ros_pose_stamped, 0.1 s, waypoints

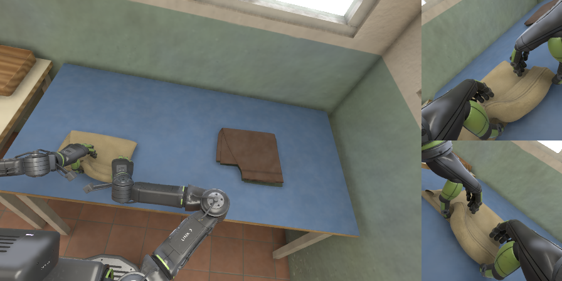R 450 -49 37, 18 16 -97, 95 24 21, 60, tips 15 9 124, 21 84 125, 4 85 125, -13 84 122, -28 86 109. L 480 77 36, 13 -14 -98, -92 34 -17, 60, tips 15 -9 124, 21 -84 126, 4 -85 125, -12 -85 122, -28 -87 109. Base. Camera 4 -277 983, 58 -11 -81, 6 -98 18
right_pose: {position: {x: 0.4500, y: -0.0495, z: 0.0368}, orientation: {x: 0.606, y: 0.786, z: 0.118, w: 0.023}}
right_gripper: {position: 0.0602}
right_thumb: {thumb_x: 0.0150, thumb_y: 0.0092, thumb_z: 0.1243}
right_index: {index_x: 0.0212, index_y: 0.0841, index_z: 0.1255}
right_middle: {middle_x: 0.0036, middle_y: 0.0847, middle_z: 0.1254}
right_ring: {ring_x: -0.0127, ring_y: 0.0844, ring_z: 0.1216}
right_little: {little_x: -0.0279, little_y: 0.0864, little_z: 0.1095}
left_pose: {position: {x: 0.4797, y: 0.0767, z: 0.0358}, orientation: {x: -0.565, y: 0.819, z: -0.095, w: 0.015}}
left_gripper: {position: 0.0601}
left_thumb: {thumb_x: 0.0149, thumb_y: -0.0094, thumb_z: 0.1241}
left_index: {index_x: 0.0207, index_y: -0.0840, index_z: 0.1255}
left_middle: {middle_x: 0.0039, middle_y: -0.0849, middle_z: 0.1253}
left_ring: {ring_x: -0.0124, ring_y: -0.0849, ring_z: 0.1217}
left_little: {little_x: -0.0276, little_y: -0.0866, little_z: 0.1092}
base: {forward: 0.0000, left: 0.0000, turn_left: 0.000}

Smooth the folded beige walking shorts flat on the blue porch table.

right_pose: {position: {x: 0.4519, y: -0.0489, z: 0.0374}, orientation: {x: 0.609, y: 0.787, z: 0.104, w: 0.010}}
right_gripper: {position: 0.0606}
right_thumb: {thumb_x: 0.0151, thumb_y: 0.0095, thumb_z: 0.1243}
right_index: {index_x: 0.0212, index_y: 0.0847, index_z: 0.1257}
right_middle: {middle_x: 0.0034, middle_y: 0.0853, middle_z: 0.1253}
right_ring: {ring_x: -0.0134, ring_y: 0.0848, ring_z: 0.1213}
right_little: {little_x: -0.0278, little_y: 0.0865, little_z: 0.1094}
left_pose: {position: {x: 0.4822, y: 0.0761, z: 0.0372}, orientation: {x: -0.569, y: 0.817, z: -0.087, w: 0.002}}
left_gripper: {position: 0.0600}
left_thumb: {thumb_x: 0.0149, thumb_y: -0.0095, thumb_z: 0.1249}
left_index: {index_x: 0.0208, index_y: -0.0838, index_z: 0.1251}
left_middle: {middle_x: 0.0037, middle_y: -0.0843, middle_z: 0.1246}
left_ring: {ring_x: -0.0121, ring_y: -0.0835, ring_z: 0.1220}
left_little: {little_x: -0.0270, little_y: -0.0869, little_z: 0.1096}
base: {forward: -0.0002, left: -0.0001, turn_left: 0.000}
